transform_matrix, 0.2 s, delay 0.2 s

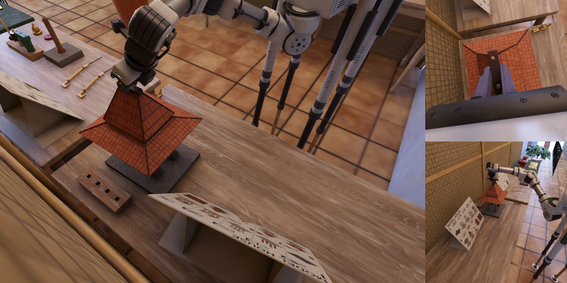R 857 -114 363, 13 -54 -83, -97 -25 1, 17. Base. Camera 1051 418 776, -43 -45 -78, -73 69 0
matrix: 0.211 -0.968 0.134 0.857 -0.805 -0.250 -0.538 -0.114 0.554 0.006 -0.833 0.363; gripper: 0.017
base: 0.000 0.000 0.000

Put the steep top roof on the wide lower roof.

matrix: 0.210 -0.968 0.135 0.857 -0.804 -0.249 -0.540 -0.114 0.556 0.005 -0.831 0.360; gripper: 0.038
